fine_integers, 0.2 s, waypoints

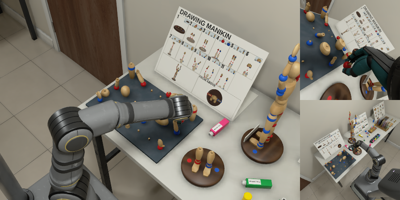R 482 -51 955, 1 0 -100, 91 42 1, 18, tips 12 24 105, 20 53 105, 5 54 105. Base. Camera -96 -493 1885, 46 47 -76, 71 -70 -1
48154,-5102,95507,16856,26460,100,1763,1248,2358,10455,1999,5323,10540,521,5438,10485,0,0,0

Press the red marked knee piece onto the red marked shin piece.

46863,-11157,96495,17089,26338,2,296,1338,2830,10278,1929,4914,10437,520,5335,10403,16,-5,3
